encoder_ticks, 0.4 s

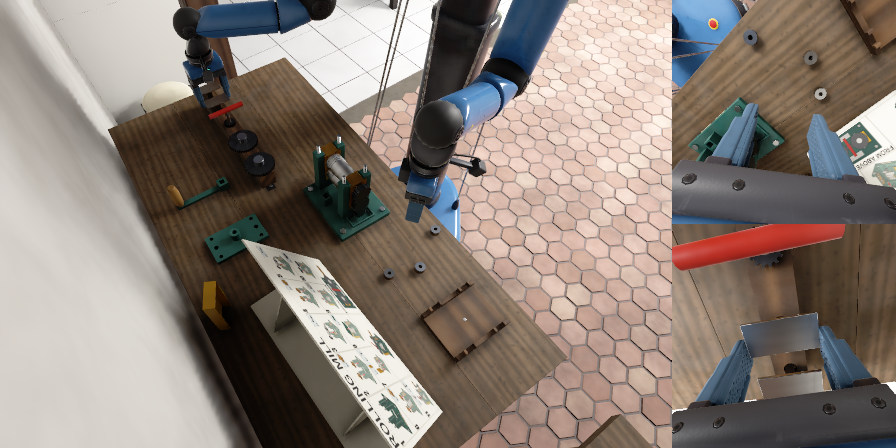R joints 39 11 82 0 -93 69, 407 -482 84, 0 0 -100, 95 -31 0, 69. L joints 0 3 112 0 -114 -70, 441 214 191, 1 0 -100, 94 34 1, 53. Torso joints 833. Base. Camera 909 389 880, -41 -34 -85, -62 78 -1
2493,2169,2986,2045,989,2831,69,2046,2080,3319,2049,749,1254,53,833,0,0,2048

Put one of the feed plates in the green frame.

2493,2166,3048,2046,929,2831,60,2047,2080,3319,2049,750,1254,53,833,0,0,2048
